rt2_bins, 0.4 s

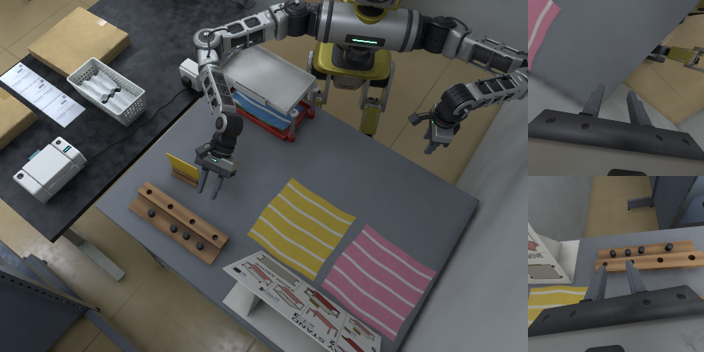R 631 -388 174, 70 -22 -68, -30 -96 0, 34. L 385 222 212, 0 0 -100, -100 -1 0, 41. Base. Camera 1080 -138 1236, -44 -8 -89, -17 99 -1

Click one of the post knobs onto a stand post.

0 139 129 116 128 128 123 177 128 128 128 128 128 128 161 128 128 128
